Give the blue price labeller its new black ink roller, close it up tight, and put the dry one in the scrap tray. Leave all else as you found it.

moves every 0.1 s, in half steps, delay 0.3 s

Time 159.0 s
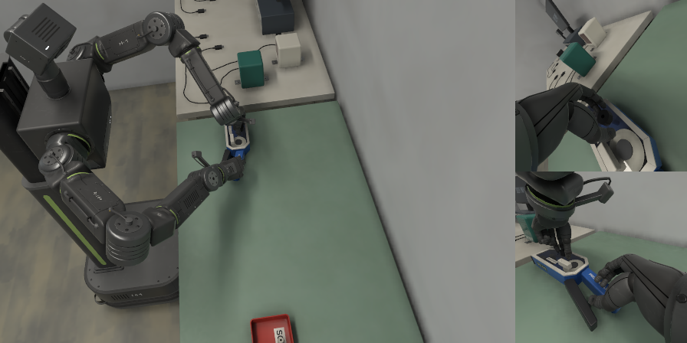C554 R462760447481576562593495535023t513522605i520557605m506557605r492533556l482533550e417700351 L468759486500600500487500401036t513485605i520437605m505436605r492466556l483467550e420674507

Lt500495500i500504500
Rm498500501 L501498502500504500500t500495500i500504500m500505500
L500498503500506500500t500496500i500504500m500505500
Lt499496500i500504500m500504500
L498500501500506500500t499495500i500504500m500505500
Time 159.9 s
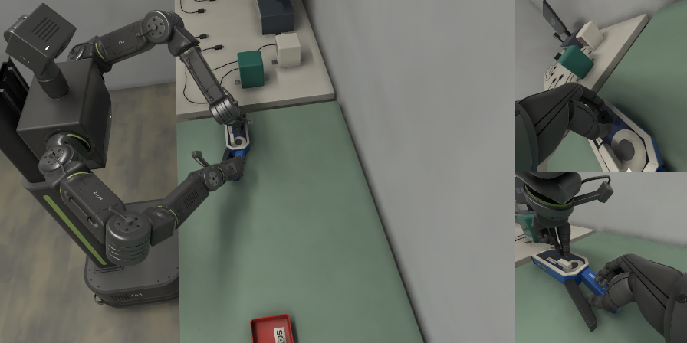C554 R462760447481576562593494535022t513522605i520557605m505557605r492533556l482533550e417700351 L469758486499600500482500402020t513478605i520445605m505446606r492466556l483467550e420674508

L500500500498610501500t501485496e486486585
L497500500498628501500t501484496i499505499m500506498l500500498e487514627
L498500501497638500500t501483495i499507498m500507497r500500498l500500498e483530646
L498500501499640498500t501482494i499508498m499509497r500500498e475544653
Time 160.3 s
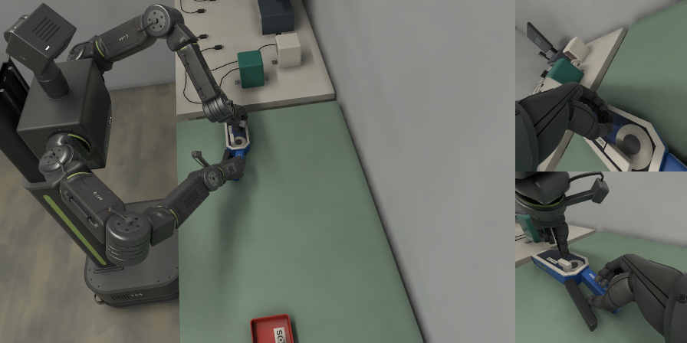C554 R462760447481576562593494535023t513522605i520557605m505557605r492533556l482533550e417700351 L469759486499600500447500415018t513476604i520446605m505446605r492466553l482467548e419672516

L498500501499642498500r500500498l501500498
L498498501499642498500r500500498e460548629
L498500501499640498500r500500498l500500498
L498500501499632498500e465544585
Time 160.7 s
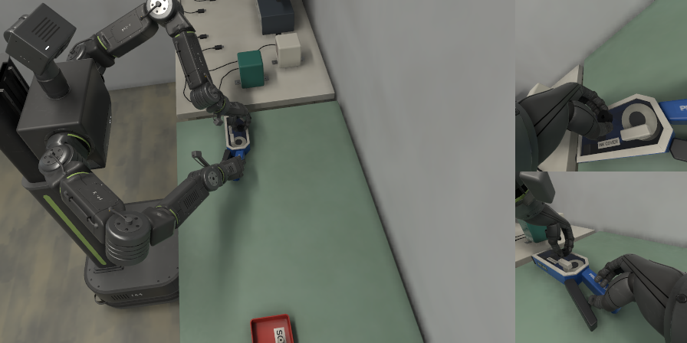C554 R462760448481576562593494535022t513522605i520557605m505557605r492533556l482533550e417700351 L469759486498600501403499475017t513475604i520446605m504447605r492466551l482467546e416677538

L498500501497624500500t500484495r499500498l500499498
L501498502496618498500e483554548
L503498500496614498500
L503498500496612498500r500499499l500499499
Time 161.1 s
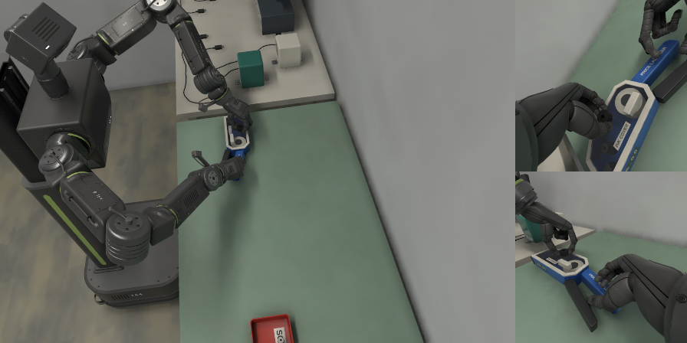C554 R462760448481576562593494535022t513522605i520557605m505556605r492533556l482533550e417700351 L468759486498600502412497547016t514475604i520445605m504446605r492466549l482467544e410683553

L503498500496616498500
Rm499501501 L500498500494620500500
L500498500494616502500t497483494i498509497m501507497r500499499e533572461
L499498498494610502500
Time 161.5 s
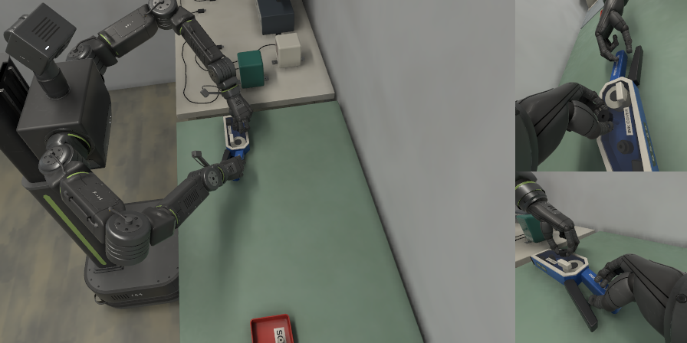C554 R462760448481576562593495535022t513522605i520557605m505556605r492533556l482533550e417700351 L469759486500600503455497589016t515475604i520445605m504447605r492465548l482465543e410695557

L497498500496600501500t494485495r500499499
L497498500498592501500e541516431
L497498500498578501500t492485495e537496432
Re506500508 L497498500498564501500e532480436
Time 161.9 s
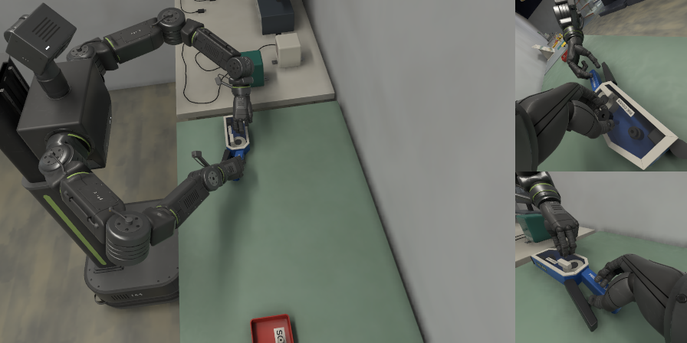C554 R462760448481576562593495535022t513522605i520557605m505557605r492533556l482533550e417700351 L469759486501600501514499599016t518474604i519445605m505447605r492464547l482465543e415705551

Rm499501502 L499498498498544501500
L500498500500524500500t490485494
hold
Rm498501502 L498498501
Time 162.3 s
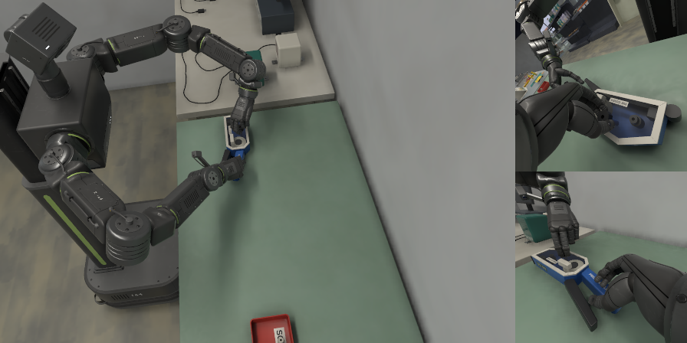C554 R462760448481576562593495535022t513522605i520557605m506557605r492533556l482533550e417699352 L469759486500600500551500586016t518475604i519445605m505447605r492464547l482465543e420703541

hold
hold
hold
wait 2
Rm498502502 L497496500
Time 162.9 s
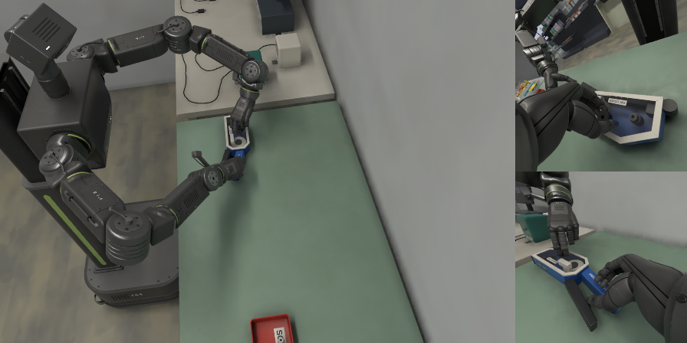C554 R462760448481576562593495535022t513522605i520557605m505556605r492533556l482533550e417699351 L469759486500600500553500585016t518475604i519446605m505447605r492464547l482465543e420703540

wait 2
Lt489484494i500508498
hold
Rm499502502
hold
Lt494492498i500503499m501504498
Lt501500500i500499500m500501500
Lt500501500i500498500m500499500
Lt500501500i499498500m500499500
Lt499502500i500497500m500498500
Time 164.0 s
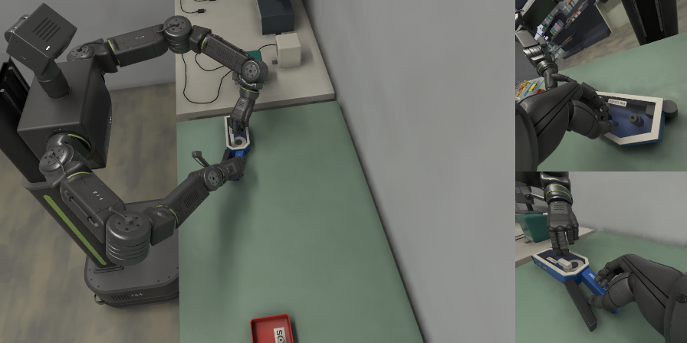C554 R462760447481576562593495535022t513522605i520557605m505556605r492533556l482533550e417699351 L469758486500600500553500585018t518476605i520446605m505446605r492464547l482465543e420703540

Lt499502500i500497500m500498500
Lt497509499i500492500m500490499r500500502l500500502
Lt496511500i500490501m500488500r500501503l500501503
Rm498502502 Lt496509500i500492500m501491500r500502506l501502505
Li500496500r500501503l500501503
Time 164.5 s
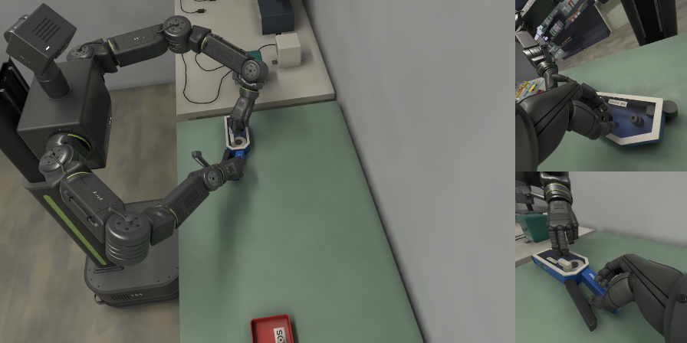C554 R462760447481576562593495535022t513522605i520557605m505557605r492533556l482533550e417699351 L469758486500600500553500585024t518479605i520442605m504443605r492464547l482465543e420703540

Lr500500502l500500503
Lr500500502l500500502
Lt499500500
Lr500500502l500500501
